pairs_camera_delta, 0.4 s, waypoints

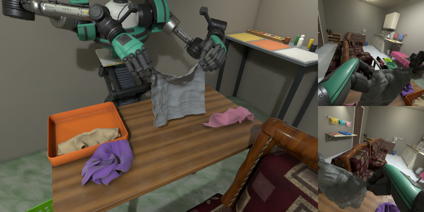R -29 -109 605, 46 73 51, 45 31 -84, 0, tips 13 40 125, 22 51 126, 3 50 126, -12 47 122, -27 49 109. L 154 -152 694, -63 78 -3, -45 -33 83, 0, tips 16 -43 122, 21 -56 124, 4 -58 124, -12 -55 122, -28 -57 109. Base. Camera 541, 1 -83 -56

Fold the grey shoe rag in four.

R: position x=+0 y=+14 z=-2 rotation rx=+0.5 ry=-0.3 rz=+0.4 thumb thumb_x=+2 thumb_y=+17 thumb_z=-5 index index_x=-1 index_y=-9 index_z=-4 middle middle_x=+1 middle_y=-5 middle_z=-2 ring ring_x=+0 ring_y=+0 ring_z=+0 little little_x=+0 little_y=+1 little_z=+0 | L: position x=+5 y=+14 z=+0 rotation rx=+0.3 ry=+0.4 rz=-0.6 thumb thumb_x=+0 thumb_y=-3 thumb_z=-1 index index_x=+0 index_y=+3 index_z=-1 middle middle_x=+0 middle_y=+0 middle_z=+0 ring ring_x=+0 ring_y=+0 ring_z=+0 little little_x=+0 little_y=+0 little_z=+0 | base forward=+0 left=+0 turn_left=+0.0
